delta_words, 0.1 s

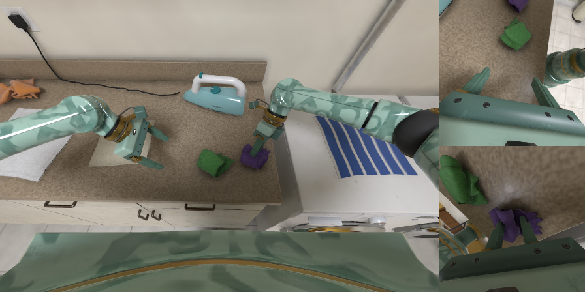R 130 529 312, -29 89 -35, 55 46 70, 34. L -177 463 268, 57 82 0, -1 1 -100, 89. Base. Head 0 58. Camera 1460, 0 85 53, 100 0 0

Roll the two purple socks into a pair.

R away 2 tipaway 4 tipright 3 L right 0 B500500500
